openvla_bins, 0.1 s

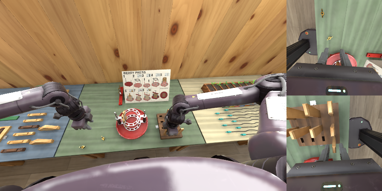R 161 231 634, 0 62 79, 8 79 -61, 29. L -316 172 568, 0 61 79, -7 -79 61, 34. Base. Camera 774, 0 -62 -79

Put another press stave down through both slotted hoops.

127 128 128 127 128 128 0 128 128 128 128 128 128 80 128 128 128
